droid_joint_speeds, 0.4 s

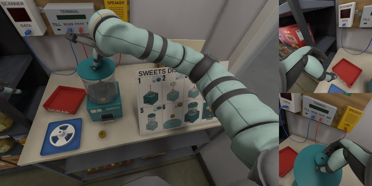R joints 81 37 -48 105 83 -115 139, 550 -12 289, 15 41 -90, 94 -34 0, 32, tips 12 15 104, 17 61 105, 3 59 105. L joints 48 62 -17 132 88 -126 154, 498 241 286, 40 -41 -82, -70 -71 1, 46, tips 13 -10 105, 18 -68 105, 3 -69 105. Torso joints 245. Base. Head -19 42. Camera 137 -27 568, 61 -24 -75, -32 -95 4

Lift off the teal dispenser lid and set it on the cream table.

[0.13, 0.35, 0.21, 0.07, 0.44, -0.13, -0.08, 0.79, 0.001, 0.005, -0.002, 0.000, -0.004, -0.001, 0.000, 0.000, 0.000, 0.01, 0.00, -0.01, 0.00, 0.00, -0.01, 0.01, 0.42, 0.000, 0.000, 0.000, 0.000, 0.000, 0.000, 0.000, 0.000, 0.000, -0.001, 0.000, 0.000, 0.000, 0.00, 0.00]
